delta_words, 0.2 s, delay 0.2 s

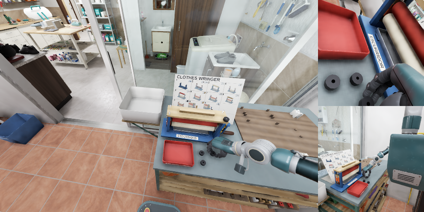R 287 598 230, -1 100 0, -65 0 76, 17, tips 14 29 124, 24 62 126, 6 60 125, -10 43 56, -22 42 51. Base. Camera 634, 0 72 69, 100 0 0

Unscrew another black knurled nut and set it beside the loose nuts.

R down 19 tipaway 0 close 15t502513496i499491497m500497499r500499500l500500500 B500500500
